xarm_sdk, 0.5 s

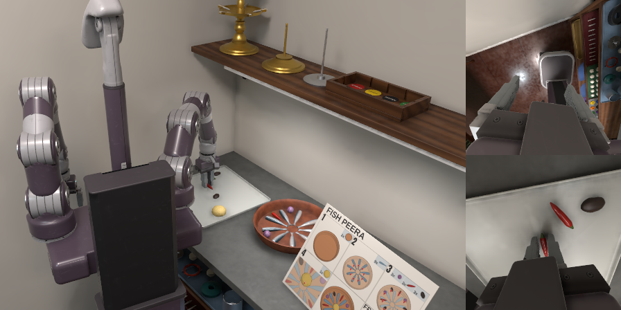R 415 -463 17, -1 1 -100, 18 -98 -1, 21. L 293 128 136, -1 0 -100, -26 -97 0, 94. Base. Camera -1173 246 1118, 78 -40 -48, -45 -89 3
right.set_servo_cartesian([414.9, -463.3, 17.2, -179.5, 0.3, 10.2])
right.set_gripper_position(187)
left.set_servo_cartesian([293.3, 128.2, 136.4, 179.9, 0.3, -15.2])
left.set_gripper_position(850)
base.move(0.0, 0.0, 0.0)

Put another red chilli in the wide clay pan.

right.set_servo_cartesian([415.1, -463.0, 16.8, -179.4, 0.3, 9.9])
right.set_gripper_position(131)
left.set_servo_cartesian([293.3, 128.1, 136.4, 179.9, 0.3, -15.2])
base.move(0.0, -0.1, 0.0)
